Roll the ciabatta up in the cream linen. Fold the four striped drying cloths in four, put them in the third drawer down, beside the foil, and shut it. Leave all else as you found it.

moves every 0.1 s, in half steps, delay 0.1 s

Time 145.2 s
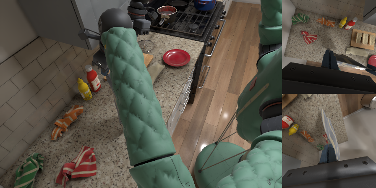C549 R475606400473591468576500435002e606522462 L454605371463591520547500589002e515595249

hold
hold
hold
hold
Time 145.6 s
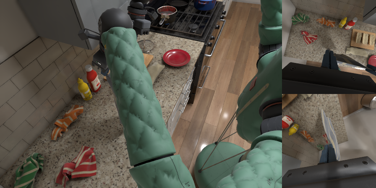C549 R475606400473591468576500435002e606522462 L454605371463591520547500589002e515595249

hold
hold
L504496501500502500540
L504496501500502500540
L504498501500500500540
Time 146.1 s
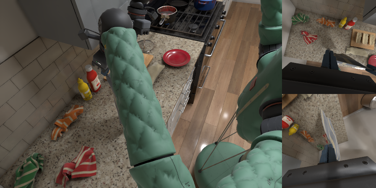C549 R475606400473591468576500435002e606522462 L454605371463591520547500588002e515595249

L503498503499500502540
L503496503499500502522
hold
L504496501
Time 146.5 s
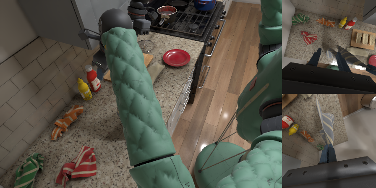C549 R475606400473591468576500435002e606522462 L453605371462590520547500588049e515595249

hold
hold
hold
hold
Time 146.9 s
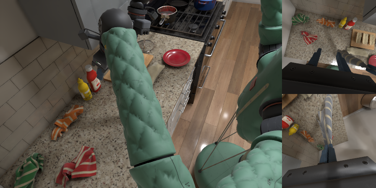C549 R475606400473591468576500435002e606522462 L453605371462590520547500588049e515595249

hold
hold
hold
hold
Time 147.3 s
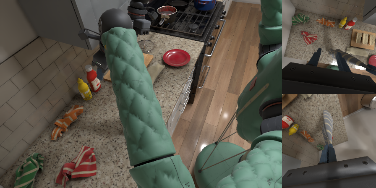C549 R475606400473591468576500435002e606522462 L453605371462590520547500588049e515595249

hold
L504496501
R502496501 L504496493501502503500
R501494498500498500500e470514509 L505498485504506506500
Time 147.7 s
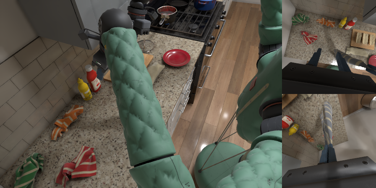C549 R475606400473591468576500435002e606522462 L453605371462590520547500588049e516595248

R499490496e465516516 L505502472508512509500
R499486496e467516512 L505504466509514511500
R499484496503500499500e468516509 L506506462508516513500
R499486496e466516508 L509510465510518514500
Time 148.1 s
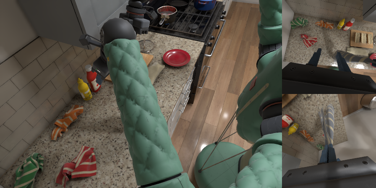C549 R474604399473591468577500436002e604524465 L454606365458586528555499584049e520603238

R497486495501498498500e464516507 L509512471510518514500
R497486497501498498500e464516507 L510516476510518514500
R496486499e465516505 L513518485510518514500
R499486497503500499500e467516504 L515518492513518513500
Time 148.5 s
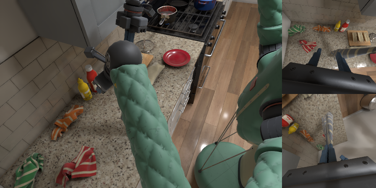C549 R473602398475592470577500436002e601526468 L455610358454579541566499575049e527613227

R499486496e466516502 L518522497513518511500
R499486496501500498500e466516502 L520524498515516511500
R500486494501500498500e464518501 L519528500515516511500
R497486495503500499500e464518501 L519534500516518509500
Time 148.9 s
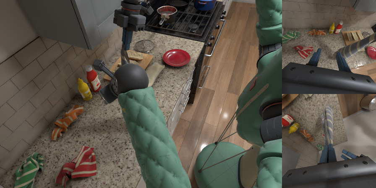C549 R472599396476593471577500436002e598527469 L458616357454570555575498566049e533623219

R497486495503500499500e464516501 L521538500516518509500
R499488496e464516501 L518542502514518509500
R499488497503500499500e465518499 L520546504514518509500
R499486497503498499500e465518499 L520550504516518509500
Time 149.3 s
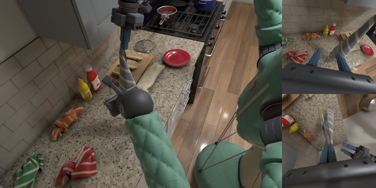C549 R471597395477593472577500436002e595529471 L462625357458560568583496555049e541632213

R499488496e465518497 L520554504516518509500
R500488494503500499500e463518497 L520556504516516509500
R500488494e463520497 L521558507516516509500
R499486496503500499500e463518497 L520562509513518511500
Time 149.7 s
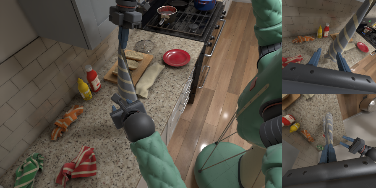C549 R470595393479594474577500436002e592531472 L465638357463548580590497544049e548640207

R499488496e463520497 L519566512513518511500
R499490497501500498500e463518497 L517560512514516509500
R501492498501500498500e465520499 L514548509511512506500
R503492499e468518500 L512530508507508504500
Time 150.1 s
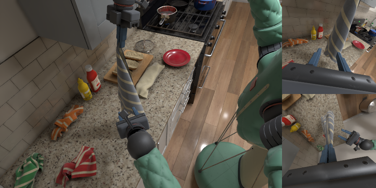C549 R469593392480595475577500436002e588534473 L469652359471537588595499532049e552644205

Re473516498 L508514507
hold
hold
R504496501
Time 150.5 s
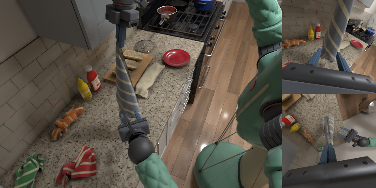C549 R469593392480595476577500436002e588534474 L469655360473534590596500529049e553645205

hold
hold
hold
hold
